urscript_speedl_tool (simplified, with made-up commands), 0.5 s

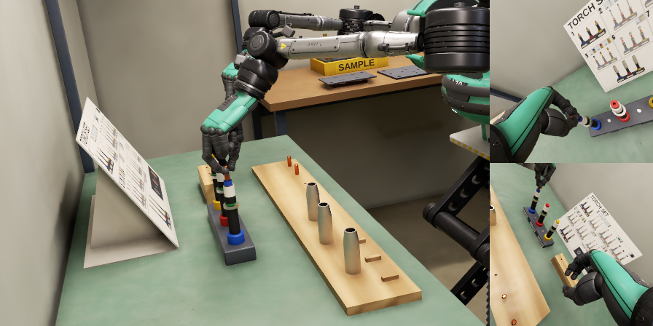R -37 336 1415, 0 100 0, -75 0 -66, 17, tips 15 31 124, 24 63 126, 6 63 125, -10 40 66, -21 39 59. L -75 350 1022, 2 100 -1, 93 -1 37, 0, tips 16 -42 123, 23 -47 124, 5 -57 125, -10 -40 60, -21 -40 53. Base. Camera 519, -4 32 95, 99 12 0

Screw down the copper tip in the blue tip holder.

right: speedl(in_tool([0.000, 0.000, 0.000, 0.00, 0.00, 0.00]), a=5)
right: rq_move(210)
right: set_thumb([0.000, 0.000, 0.000])
right: set_index([0.000, 0.000, 0.000])
right: set_middle([0.000, 0.000, 0.000])
right: set_ring([0.000, 0.000, 0.000])
right: set_little([0.000, 0.000, 0.000])
left: speedl(in_tool([-0.003, -0.002, 0.000, 0.01, -0.02, 1.86]), a=5)
left: rq_move(255)
left: set_thumb([0.001, -0.003, -0.001])
left: set_index([0.000, 0.000, 0.000])
left: set_middle([0.000, 0.002, -0.002])
left: set_ring([0.000, -0.001, -0.002])
left: set_little([-0.001, -0.003, -0.003])
set_base([0.000, 0.000, 0.000])
